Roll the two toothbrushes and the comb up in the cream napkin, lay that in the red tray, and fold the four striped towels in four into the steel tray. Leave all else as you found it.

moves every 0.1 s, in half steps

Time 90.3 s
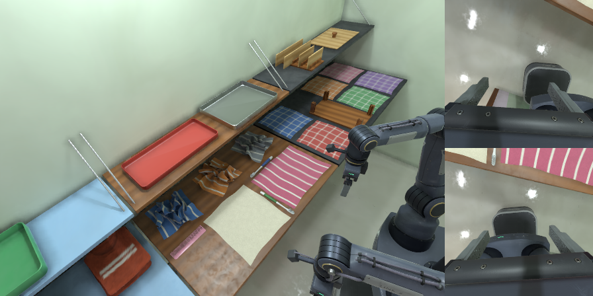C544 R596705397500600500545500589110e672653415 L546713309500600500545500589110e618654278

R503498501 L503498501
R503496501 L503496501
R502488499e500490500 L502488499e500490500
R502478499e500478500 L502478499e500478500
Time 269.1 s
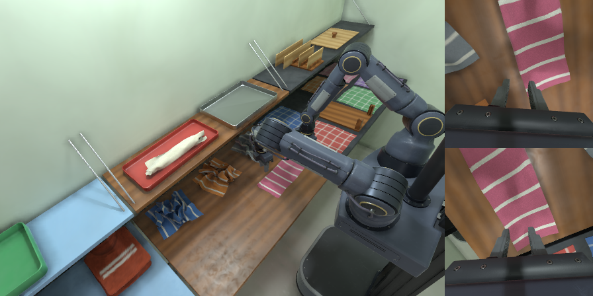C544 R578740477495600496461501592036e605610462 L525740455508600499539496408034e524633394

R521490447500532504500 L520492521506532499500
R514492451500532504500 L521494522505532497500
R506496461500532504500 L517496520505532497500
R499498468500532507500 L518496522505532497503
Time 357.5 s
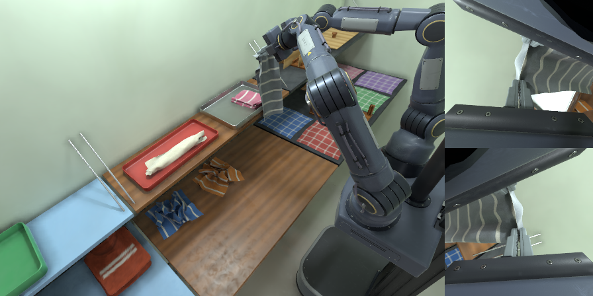C544 R536610507433555550470418549004e642577435 L522610491446555564550582473002e552587376

R476518522e462512507 L476518522
R474518523501500502500e461514510 L474518523501500502500
R474516523 L473518524502500503500
R474518523502500503500 L474518526
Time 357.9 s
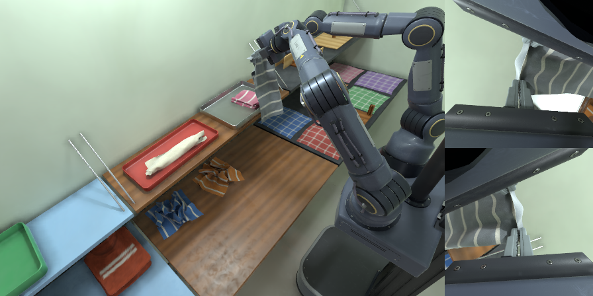C544 R531614512433554551470418548004e635579437 L516614497446554565549583473002e550590381

R475516525 L475516525
R474518526503502501500 L475516525501500502500
R473516524503502501500 L473518524502500503500
R471518525 L471520525e483528529
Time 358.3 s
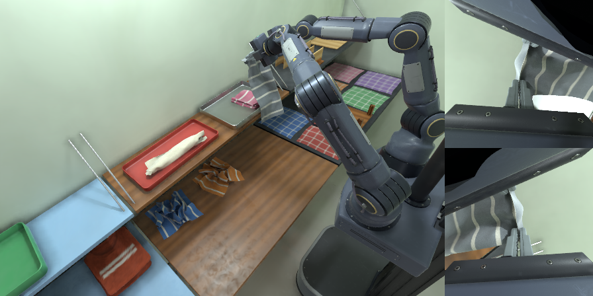C544 R525618517433553552472417547004e628583440 L511618502445553565548583474002e549594386

R472518527502500503500 L472518527504500502500
R470520528 L470520528
R471520530502500503500 L469520529
R470520528502500503500 L470520528502498503500
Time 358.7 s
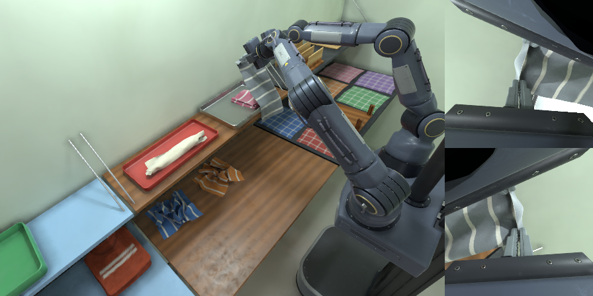C544 R519623524432551552473416547004e622588446 L504622508445551566548584475002e546600392

R470520528 L470518528
R472518527502500503500 L472516527
R475516525 L473516524504500502500
R476514522504500502500 L479514523
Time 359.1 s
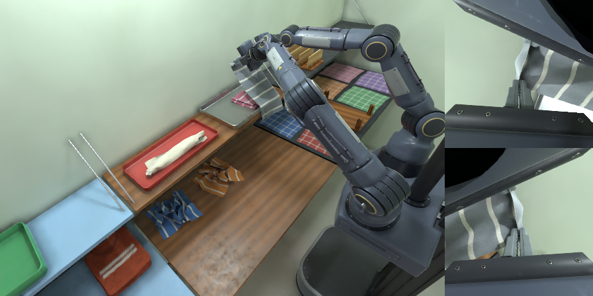C544 R512627530431550553474415546004e616593451 L498627514443550566547585476002e545605399

R477512519504500502500 L479514520504500502500
R480510517502502503500 L481512519502500503500
R482510516502502503500 L480512517502498503500
R485510517504500502500 L483510515502498503500
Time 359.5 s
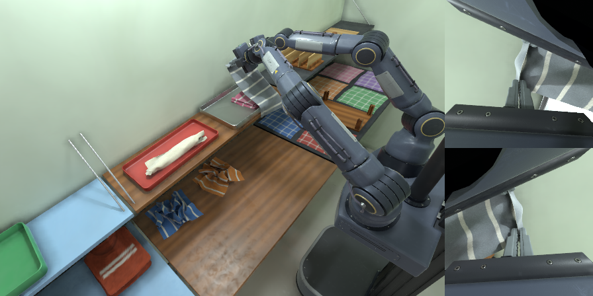C544 R508630534431548554476414545004e611599454 L493630519442548566545586478002e545610404

R485510514504500502500 L485508514
R492506510 L491504508502500503500
hold
hold
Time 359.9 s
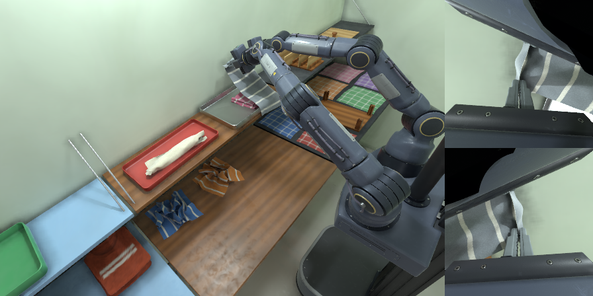C544 R505631537431546555477413543004e609602456 L491631521441546567544587479002e545613406

R502496496
hold
hold
hold
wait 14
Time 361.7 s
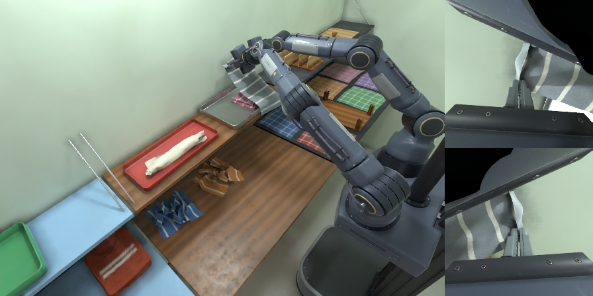C544 R505631536430546555476413543004e609602456 L491631521441546567544587479002e545613406

R500486500502500503500 L500486500503500501500
R498472501504502507500 L498472501505500504500
R497464502506502506500 L498464501506498506500
R498466501506502506500 L498466501507498507500
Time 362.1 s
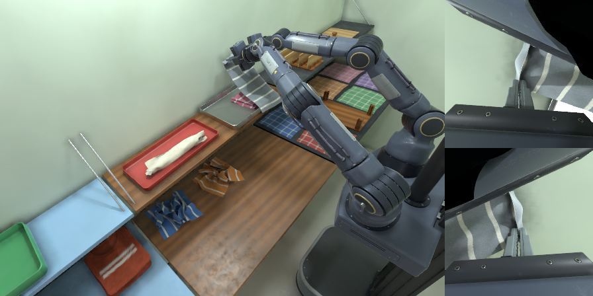C544 R504626537430542557480411541004e609602455 L490626522440543568542589482002e546613407

R497468502507502507500 L498468504507498507500
R497466502507500507500 L498466504507498507500
R497466502506500506500 L499466503506498506500
R499468503504502507500 L498468501506498506500
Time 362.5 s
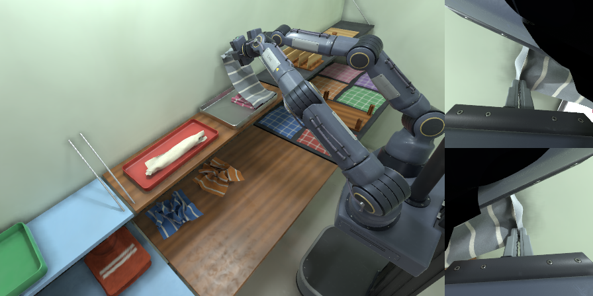C544 R503620538428537559484409537004e608602455 L489620523437537569538591486002e548612408

R500480500503502505500 L499480498
hold
hold
hold
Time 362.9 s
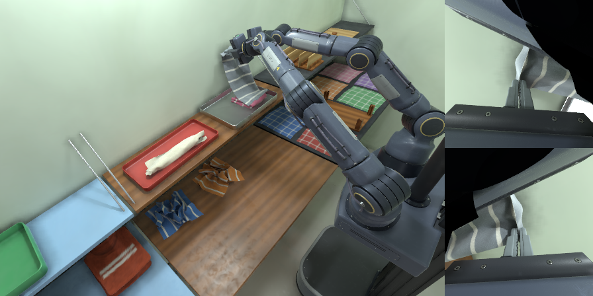C544 R503618538428535560486408537004e608602455 L489618523437536569537592487002e548612408

hold
hold
hold
hold
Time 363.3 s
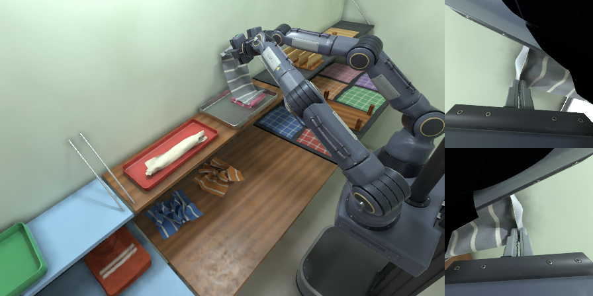C544 R503618538428535560486408537004e608602455 L489618523437536569537592487002e548612408

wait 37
R502502499 L502502499
R502518499499500498500 L502518499499500498500
R502538499497500495500 L502538499496502498500
R502548499496498493500 L502546499494502494500
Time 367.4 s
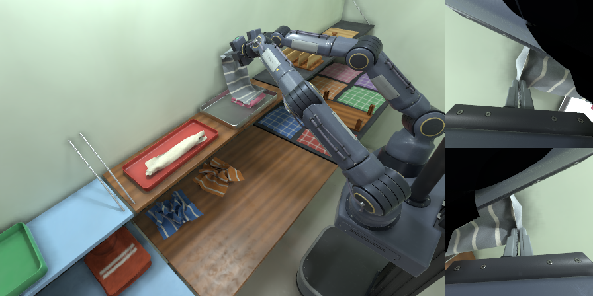C544 R503622538428537559484409538004e608602455 L489622523437537569538591486002e548613408

R502544499494498494500 L502544499494502494500
R503540498494498494500 L502540496494502494500e484518505
R503536498494498494500 L502538496494502494500
R505534497494498494500 L504534495496502493500
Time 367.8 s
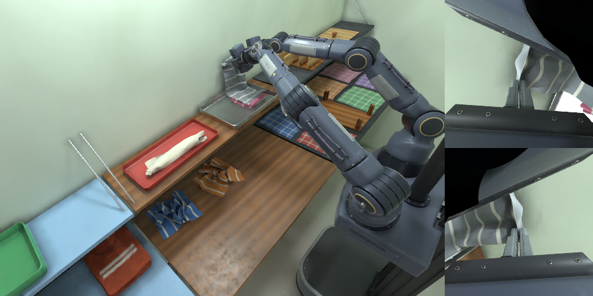C544 R503631538429542557479411541004e607604457 L489631523440543568542589481002e545615408

R507530493494498494500 L507530493496500493500
R511526488493498493500 L513526487493500493500
R517522485493500493500 L517522485493502493500
R518522484493500493500e500494493 L517520482493502493500
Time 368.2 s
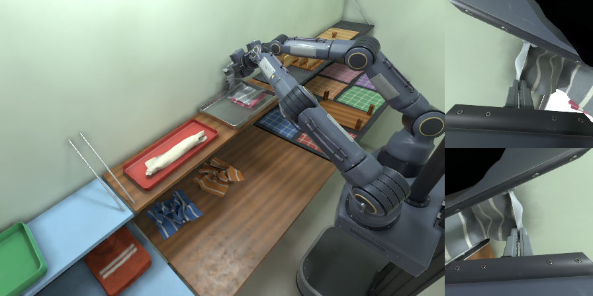C544 R505637537431549554475414545004e608603457 L491637522443548566546586477002e544615407

R519522481493498493500e502494492 L517524482493502493500
R517524482493498493500e503496498 L519524481493502493500
R518524484492498491500e506496501 L520524483492502491500
R520522483491498489500e507496503 L522522482491502489500
